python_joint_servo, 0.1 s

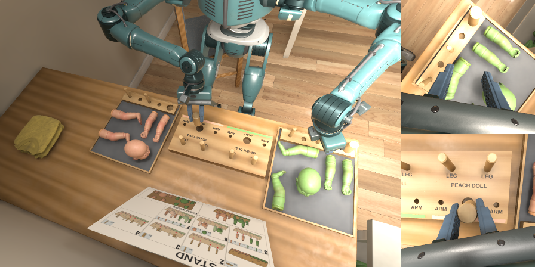R joints 92 21 -97 102 -110 76 -110, 491 -11 104, 36 9 -93, 25 -97 0, 27. L joints 109 53 -116 85 89 -98 143, 484 410 143, -14 33 -93, 91 41 1, 48. Torso joints 327. Base. Camera 832 176 755, -39 -21 -90, -32 95 -8
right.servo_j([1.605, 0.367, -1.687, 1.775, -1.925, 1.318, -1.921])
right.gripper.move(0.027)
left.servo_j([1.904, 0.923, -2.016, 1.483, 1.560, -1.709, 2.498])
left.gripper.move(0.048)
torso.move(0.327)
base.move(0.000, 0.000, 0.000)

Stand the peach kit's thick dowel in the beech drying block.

right.servo_j([1.577, 0.345, -1.704, 1.749, -1.958, 1.293, -1.913])
right.gripper.move(0.000)
left.servo_j([1.919, 1.037, -2.024, 1.495, 1.515, -1.728, 2.454])
